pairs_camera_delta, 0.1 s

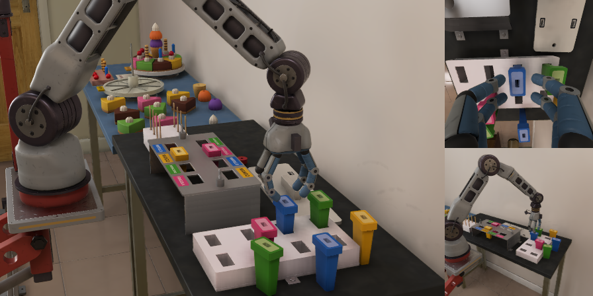R 135 87 1400, 2 94 34, 95 -12 28, 43, tips 18 -30 146, 18 29 147, -18 29 147, -18 -29 147. Camera 698, -1 -94 -35

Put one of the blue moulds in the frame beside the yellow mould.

position x=-1 y=+13 z=+3 rotation rx=+0.0 ry=-0.5 rz=-0.2 grip=+1 thumb thumb_x=+0 thumb_y=+0 thumb_z=+0 index index_x=+0 index_y=+0 index_z=+0 middle middle_x=+0 middle_y=+0 middle_z=+0 ring ring_x=+0 ring_y=+0 ring_z=+0
